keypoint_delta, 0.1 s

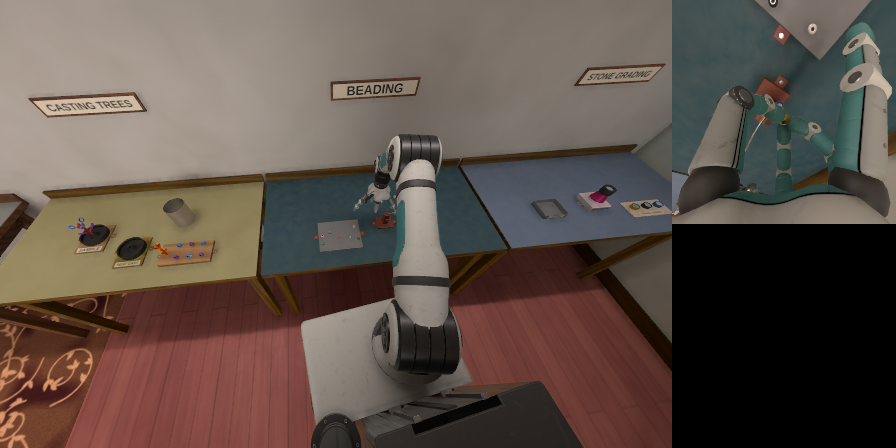R 188 869 718, 0 100 0, 19 0 98, 9, tips 0 -12 132, 94 -31 143, 7 10 132, -7 10 132, -89 -29 145. Camera 1799, 0 81 58, 100 0 0

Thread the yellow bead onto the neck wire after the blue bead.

R500507500501500508498500492t500506495i500500500m497495496r505495496l500500500
